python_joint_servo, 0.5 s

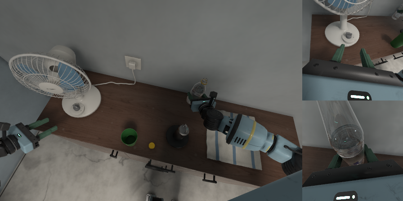R joints 112 7 -107 75 -160 47 -91, 704 58 74, 83 29 -47, 33 -94 1, 61. L joints 118 113 -106 80 -23 54 90, 353 688 118, 79 -34 -51, -41 -91 -2, 48. Torso joints 386. Camera 270 248 745, 44 5 -89, 22 -97 6
right.servo_j([1.955, 0.118, -1.862, 1.302, -2.797, 0.815, -1.594])
right.gripper.move(0.061)
left.servo_j([2.062, 1.979, -1.853, 1.389, -0.409, 0.951, 1.579])
left.gripper.move(0.048)
torso.move(0.386)

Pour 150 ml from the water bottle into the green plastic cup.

right.gripper.move(0.050)
